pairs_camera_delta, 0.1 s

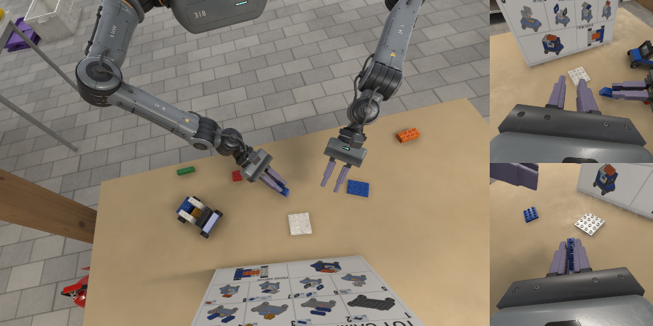R 108 70 769, 76 64 15, -58 76 -30, 14. L 235 60 674, -32 92 22, -85 -38 36, 24. Camera 785, -15 -47 -87

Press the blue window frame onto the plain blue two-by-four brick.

R: position x=-20 y=-26 z=-9 rotation rx=+1.2 ry=+3.5 rz=+6.5 grip=-14 | L: position x=+0 y=+0 z=+0
